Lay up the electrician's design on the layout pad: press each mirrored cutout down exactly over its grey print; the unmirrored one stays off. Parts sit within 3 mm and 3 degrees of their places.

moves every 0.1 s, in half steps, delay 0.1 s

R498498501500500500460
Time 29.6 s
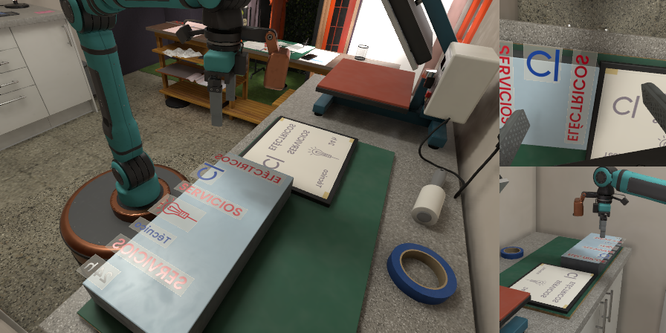C538 R491571384500600500516500599110

R495502505497494495460
R490508506494482490460
R483518512486464480460
R474528516478446472462
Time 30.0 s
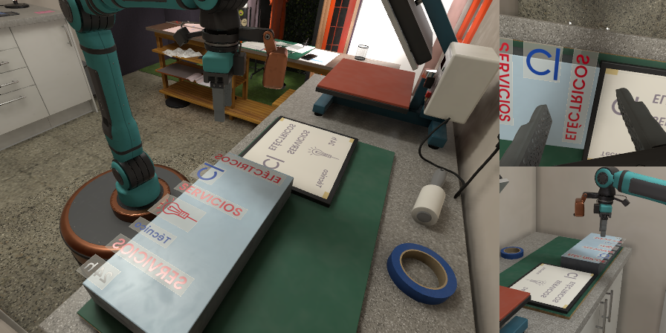C538 R490572384504600498508502600043

R466534521469434466500
R464540522461428464500
R464542522454426467500
R464544522448426467500
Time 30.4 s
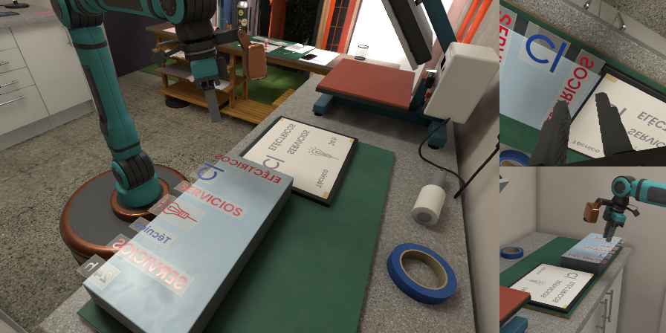C538 R485579387527595485472523593026

R462544522443428470500
R462544524440430474500
R466548521438434477500
R474554514435440479500
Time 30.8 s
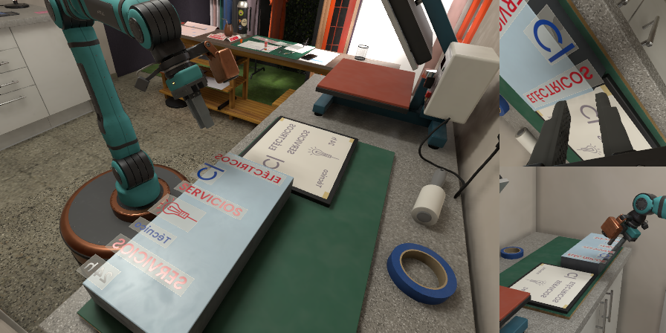C538 R479587391550582472446555563026

R490556506446452483500
R508554494463470491500
R517540490481486495500
R515524489
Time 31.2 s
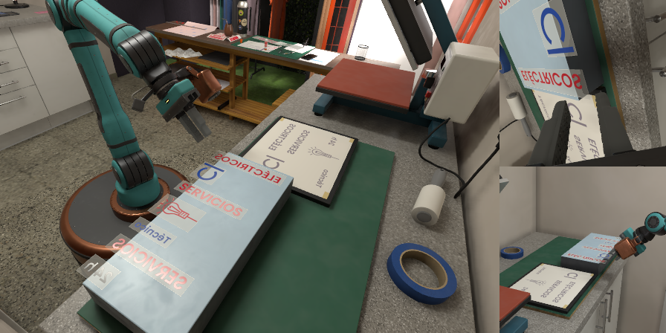C538 R479596391562570465440572535026

hold
hold
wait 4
R496496501
hold
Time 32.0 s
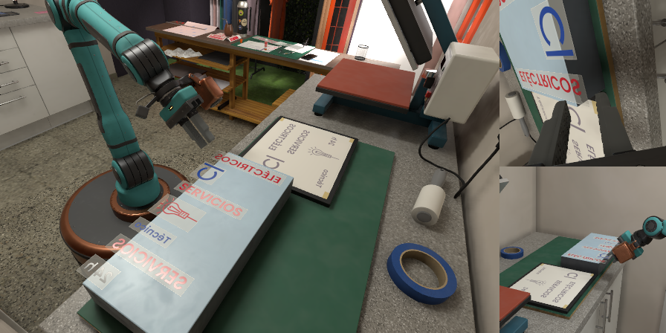C538 R480597390563569464440572534026

hold
hold
R500498498
R507504496496500493500
R517512490491500486500
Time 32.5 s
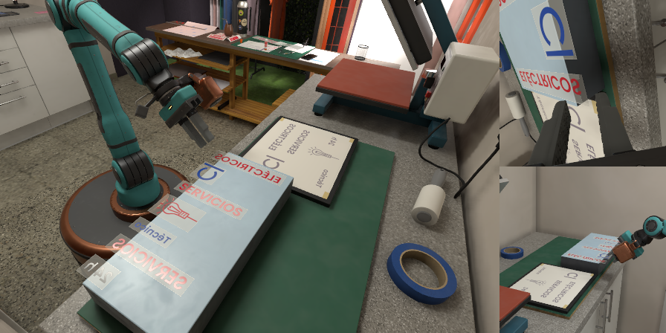C538 R480597390563569464440572534026

R524520485488500481500
R529524482490500481500
R529524482493500486500
R528522484
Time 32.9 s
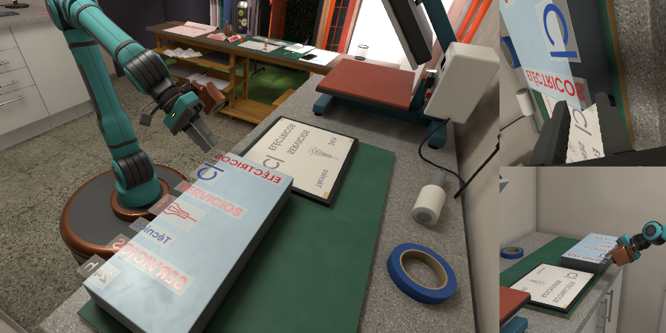C538 R484600388569561461447579530026

R522512487
R514500491
R507490496
R502482499
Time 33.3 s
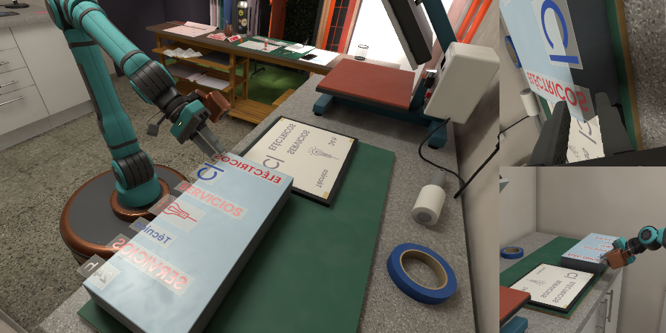C538 R488602386570559460449581529026

R498478500
R498478500
hold
hold
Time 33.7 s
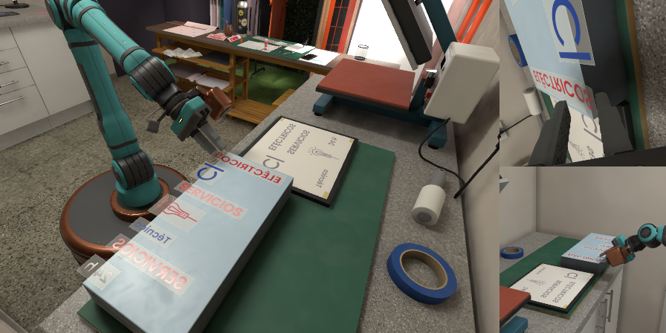C538 R488599386570559460449581529026

hold
hold
R498496500500500500474
hold
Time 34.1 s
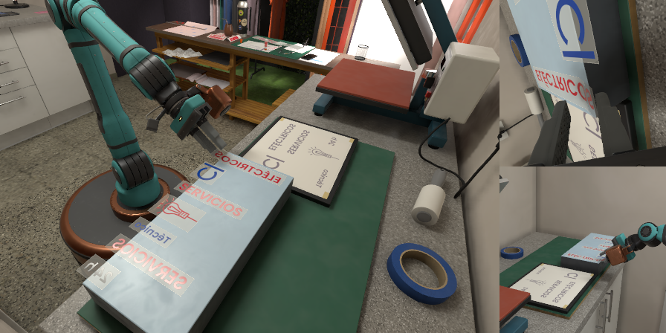C538 R488599386570559460449581529026

hold
hold
hold
R500496500501500502500
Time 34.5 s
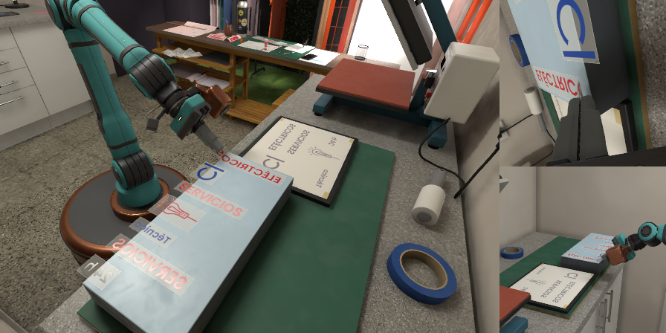C538 R488598386570559460449581529000

R500494500503500505500
R500492500503500507500
R500492498504500507500
R500492498504500507500
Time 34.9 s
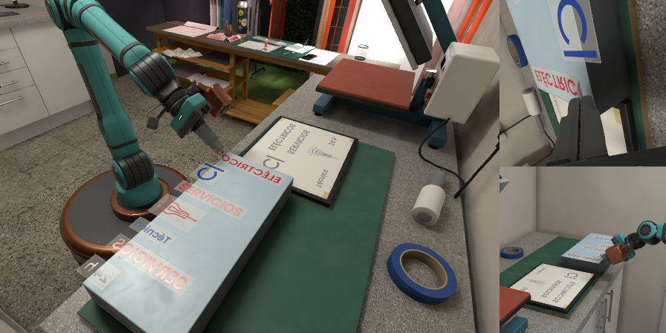C538 R488598386569562461446579530000

R502490499504500509500
R504484499505500512500
R507478497507500514500
R514472493510500519500
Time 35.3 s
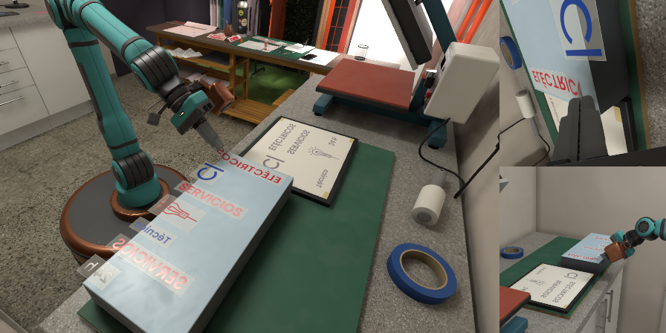C538 R489596385565567464442574533000

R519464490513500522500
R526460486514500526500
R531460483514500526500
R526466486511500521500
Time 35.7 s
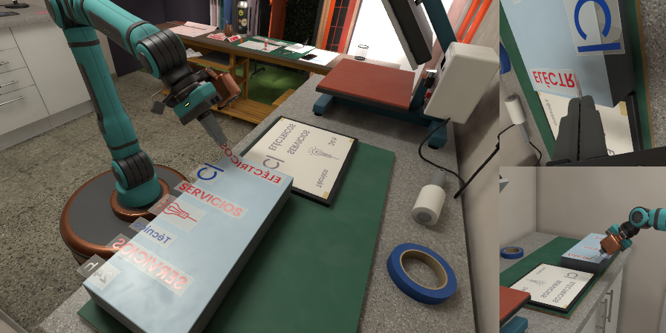C538 R492591384555577469433563538000

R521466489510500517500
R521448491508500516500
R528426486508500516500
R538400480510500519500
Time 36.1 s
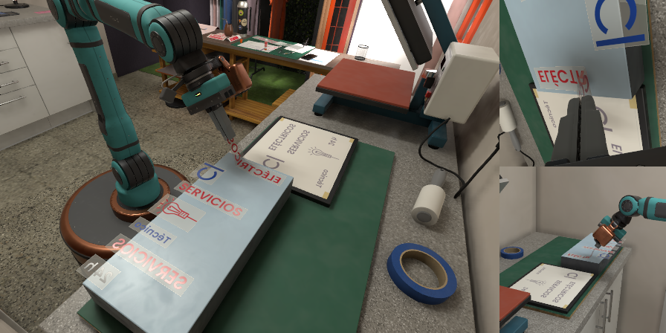C538 R496584382547584474426554541000

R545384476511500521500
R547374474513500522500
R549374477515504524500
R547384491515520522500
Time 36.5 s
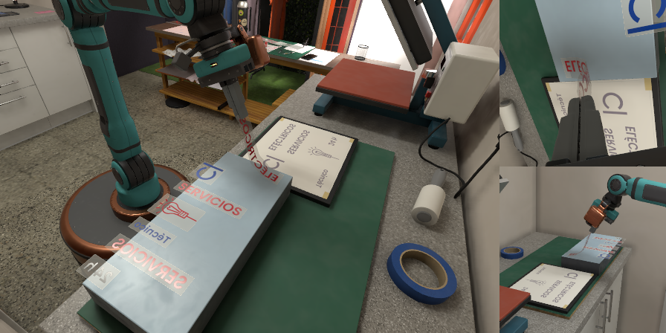C538 R503566378536591479421542545000

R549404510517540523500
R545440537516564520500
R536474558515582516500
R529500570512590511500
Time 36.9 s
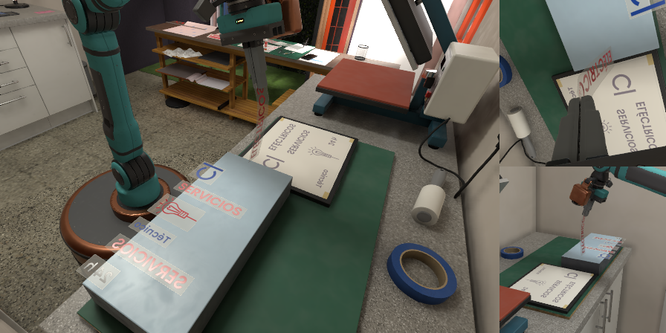C538 R511552379520596482430527566000

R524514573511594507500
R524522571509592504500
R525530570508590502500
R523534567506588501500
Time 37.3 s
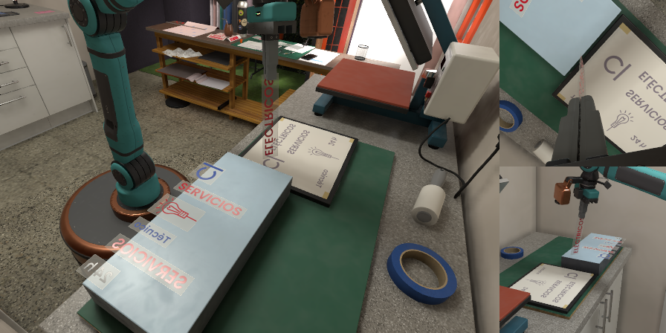C538 R516555390506598481471520594000

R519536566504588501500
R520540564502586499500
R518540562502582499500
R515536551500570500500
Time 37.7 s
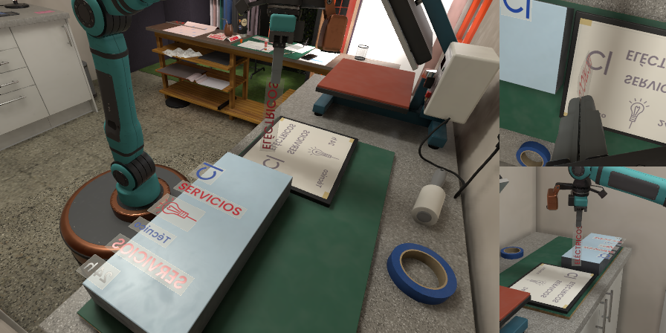C538 R519561401497598483519518596000

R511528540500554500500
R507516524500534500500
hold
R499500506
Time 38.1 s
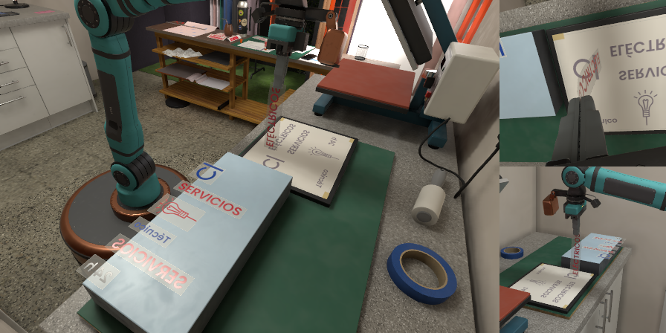C538 R521566407492598484547518587000

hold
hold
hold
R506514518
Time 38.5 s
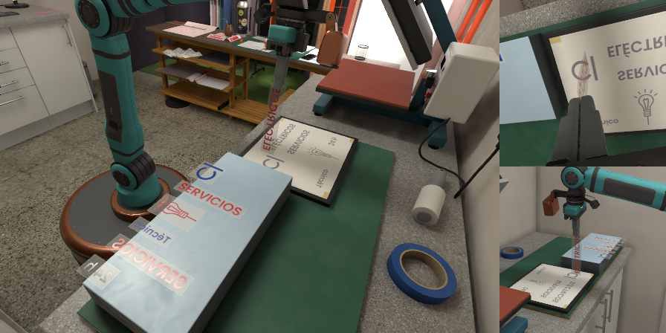C538 R521566407492598485548518586000

R516530535
R526548553
R532556565
R534562572
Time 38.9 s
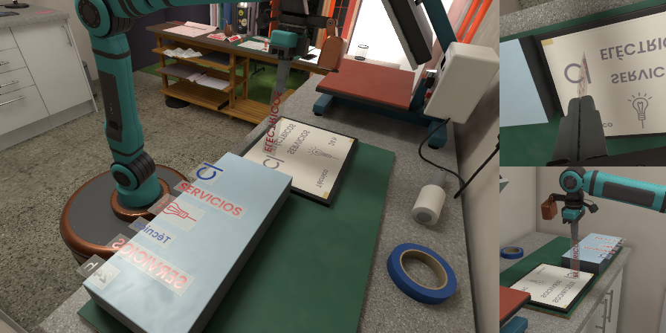C538 R524571413491598484548518586000

R536562574
R536564574
R538564573
R537566570
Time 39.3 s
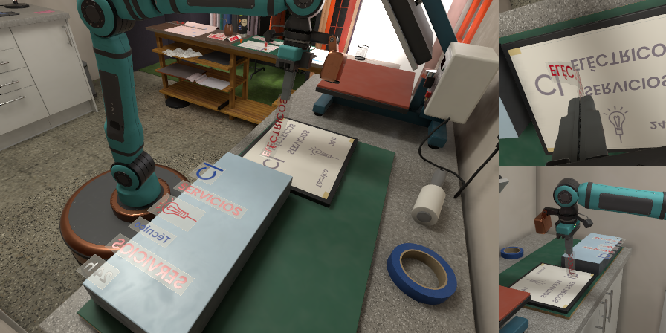C538 R531582424491598484547518586000

R537568570
R533568567
R532566563
R526560553
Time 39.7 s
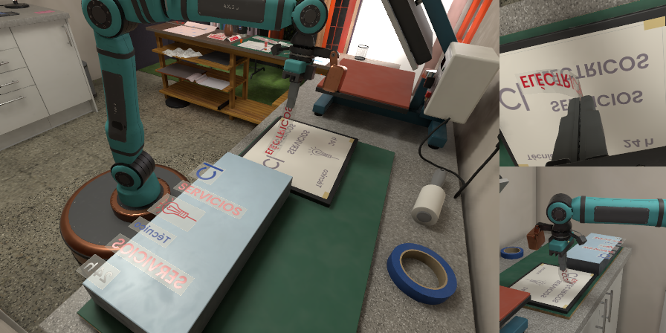C538 R537593435491598484547518586000

R522554544
R515546532
R511538525
R506532518
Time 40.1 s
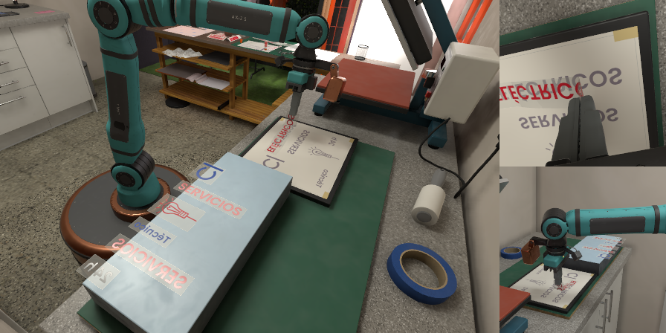C538 R541602442491598484548518586000

R504528511
R503522505
R500518502
R500510502
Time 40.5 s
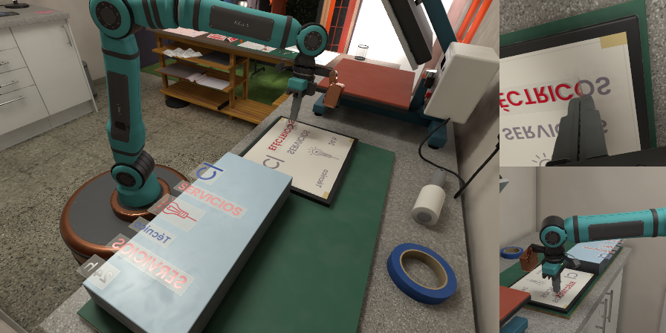C538 R541607444491598484548518586000

hold
R500508502
hold
hold
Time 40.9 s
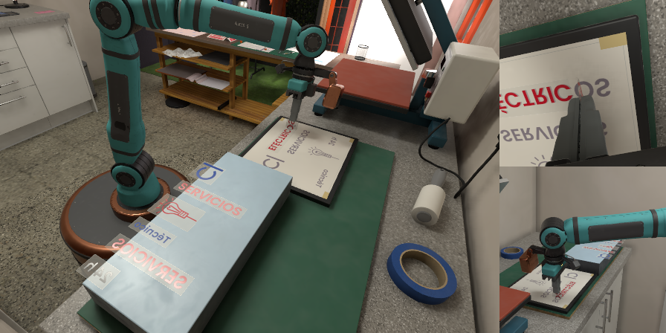C538 R541607444491598484548518586000

hold
hold
hold
R500504502502500499540
R500504502502500499540
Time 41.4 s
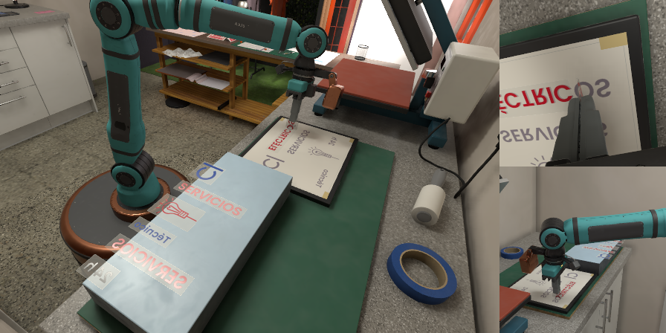C538 R542608444491598484548519586001

R498500500502500499540
R498496500500500500535
R498494501500500500500
hold
